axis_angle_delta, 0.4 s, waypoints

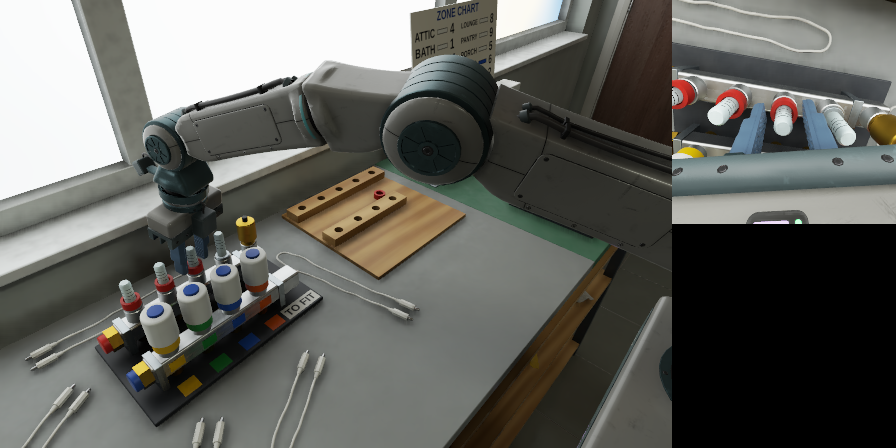R 747 281 111, 14 5 -99, 29 -96 0, 37. Base. Camera 189 502 571, 57 -58 -58, -71 -70 0

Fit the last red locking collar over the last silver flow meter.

position: 0.0 -3.4 6.0; rotation: 0.03 -0.12 -0.99 1.0
base: 0.0 0.0 0.0
